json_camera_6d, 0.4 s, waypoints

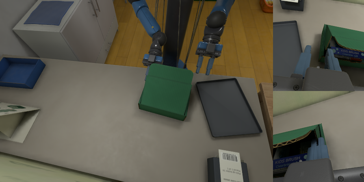R 57 -59 723, -28 95 -12, -93 -24 28, 2. L 298 -87 642, -20 97 12, -95 -23 23, 31. Base. Camera 719, -9 -48 -87
{"right": {"position": [0.057, -0.059, 0.723], "rotation": [-0.234, -0.191, -0.953, -0.930, -0.242, 0.277], "gripper": 0.002}, "left": {"position": [0.298, -0.087, 0.642], "rotation": [-0.249, 0.069, -0.966, -0.947, -0.227, 0.228], "gripper": 0.031}, "base": [0.000, 0.000, 0.000]}

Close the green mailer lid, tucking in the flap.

{"right": {"position": [0.057, -0.059, 0.723], "rotation": [-0.235, -0.195, -0.952, -0.929, -0.243, 0.279], "gripper": 0.004}, "left": {"position": [0.250, -0.118, 0.609], "rotation": [-0.301, 0.323, -0.898, -0.944, -0.235, 0.232], "gripper": 0.088}, "base": [0.000, 0.000, 0.000]}
